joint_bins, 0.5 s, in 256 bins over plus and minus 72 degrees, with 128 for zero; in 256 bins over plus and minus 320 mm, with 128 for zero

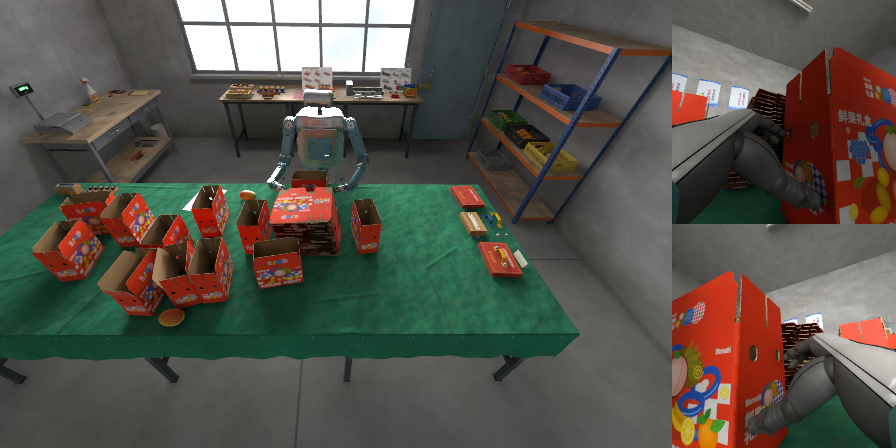R joints 17 11 10 74 111 -56 -59, 551 -196 95, 37 87 -34, 75 -5 66, 94, tips 21 -8 123, 21 102 125, 4 99 125. L joints 22 26 -32 80 -18 25 89, 552 91 96, 36 -87 -35, -75 -4 -66, 93, tips 22 8 124, 21 -102 125, 4 -99 126. Torso joints 287. Base. Camera 2221 151 1322, -74 0 -67, -2 100 1

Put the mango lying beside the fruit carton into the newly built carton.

111 142 127 168 106 161 181 255 126 129 128 128 128 128 128 129 128 130 153 122 151 134 109 146 255 125 126 129 128 128 128 128 127 128 128 128 128 128
